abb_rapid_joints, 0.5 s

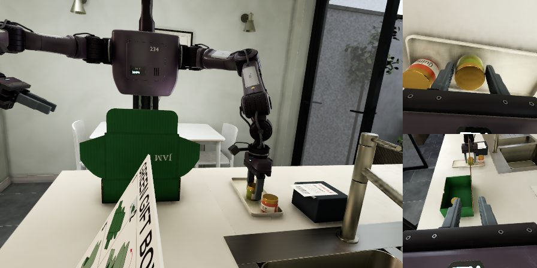R joints 94 56 -102 67 -56 68 30, 577 -244 279, 0 91 -42, 100 0 0, 30. L joints 89 36 -125 57 -59 17 27, 586 354 30, 0 0 -100, -100 0 0, 56. Torso joints 883. Base. Camera 1302 9 388, -95 21 -22, 20 98 7
T_ROB_R: MoveAbsJ [93.8,56.0,-101.9,66.8,-55.6,67.6,29.9], vmax, fine, tool0;
T_ROB_R: g_MoveTo 30.3;
T_ROB_L: MoveAbsJ [88.9,35.7,-124.6,57.1,-58.5,17.2,26.6], vmax, fine, tool0;
T_ROB_L: g_MoveTo 55.6;
Set_torso [883.0];
Set_base [0.0,0.0,0.0];

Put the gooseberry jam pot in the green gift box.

T_ROB_R: MoveAbsJ [93.8,56.1,-101.8,67.0,-55.6,67.5,29.9], vmax, fine, tool0;
T_ROB_L: MoveAbsJ [92.5,37.5,-123.9,60.4,-61.8,16.9,26.5], vmax, fine, tool0;
T_ROB_L: g_MoveTo 36.9;
Set_base [0.1,-0.2,0.0];
